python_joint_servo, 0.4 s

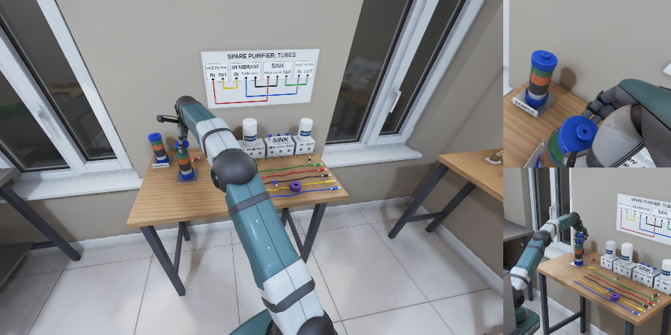R joints -2 47 45 49 26, 818 57 188, 8 27 -96, 95 -31 -1, 50, tips 15 15 124, 21 80 125, 4 79 125. Torso joints 492. Base. Camera 18 133 636, 70 -36 -62, -46 -89 0
arm.servo_j([-0.038, 0.817, 0.787, 0.850, 0.451])
arm.gripper.move(0.050)
arm.move_thumb(0.015, 0.015, 0.124)
arm.move_index(0.021, 0.080, 0.125)
arm.move_middle(0.004, 0.079, 0.125)
torso.move(0.492)
base.move(0.000, 0.000, 0.000)

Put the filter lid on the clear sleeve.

arm.servo_j([-0.049, 0.817, 0.804, 0.821, 0.454])
arm.gripper.move(0.035)
arm.move_thumb(0.016, 0.041, 0.119)
arm.move_index(0.020, 0.062, 0.122)
arm.move_middle(0.004, 0.069, 0.123)
